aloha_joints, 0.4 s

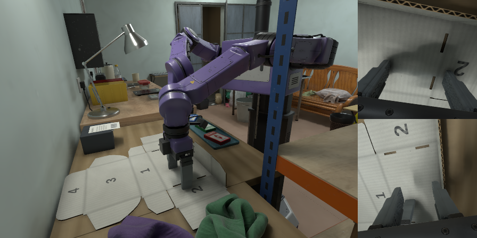R joints 111 -8 50 57 -31 -79 -1, 593 35 83, 13 -3 -99, -96 26 -13, 50. L joints 102 -8 8 36 15 -78 18, 666 138 15, 1 0 -100, 27 96 0, 91. Torso joints 727. Base. Camera 933 506 340, -57 -75 -33, -78 62 -6
[1.772, -0.135, 0.145, 0.624, 0.258, -1.353, 0.320, 0.97, 1.931, -0.134, 0.867, 0.992, -0.549, -1.373, -0.016, 0.53, 0.727, 0.000, 0.000, 0.000]

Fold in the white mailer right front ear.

[1.727, -0.140, 0.140, 0.579, 0.256, -1.365, 0.325, 0.98, 2.196, -0.175, 0.802, 1.452, -0.772, -1.095, 0.294, 0.53, 0.726, 0.000, 0.000, 0.000]
